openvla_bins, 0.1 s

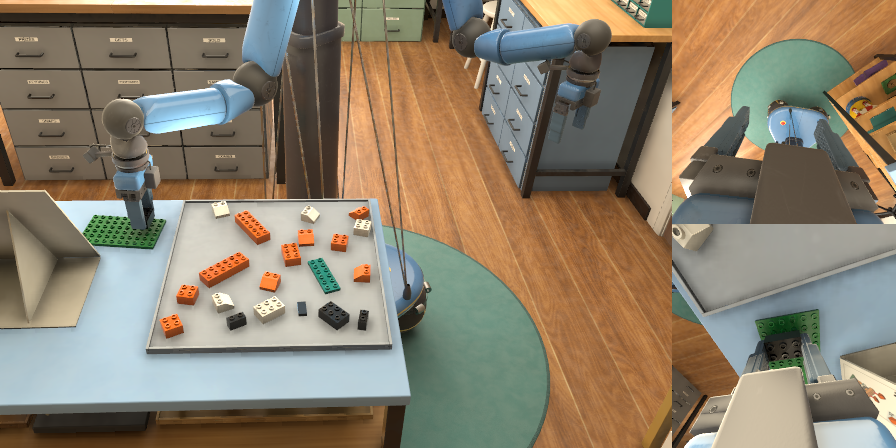R -403 -18 1327, -2 80 60, -7 60 -80, 46. L 545 -222 1499, -2 80 60, -74 39 -55, 94. Base. Camera 1698, 2 -80 -60

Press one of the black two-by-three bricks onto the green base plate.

128 131 130 128 129 129 99 128 128 128 128 128 128 255 128 128 128
